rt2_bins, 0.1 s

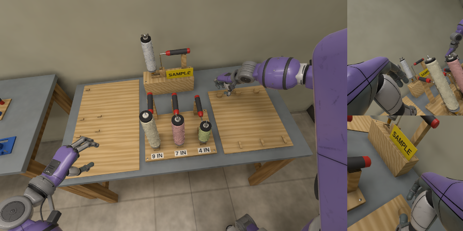R 636 -309 125, -5 -1 -100, 100 4 -5, 20, tips 17 23 106, 17 71 107, 6 44 74, -10 40 65. L 550 334 313, 27 -53 -81, -58 58 -57, 51, tips 15 -14 124, 24 -80 125, 6 -79 125, -10 -40 66. Base. Camera 212 189 861, 49 -24 -84, -51 -86 -6

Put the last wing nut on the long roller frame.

0 130 111 117 128 126 115 201 128 128 128 128 128 128 128 128 128 128 128 128 128 128 128 128 128 128 120 128 128 128 128 128 128 128 128 128 128 128 128 128 128 128
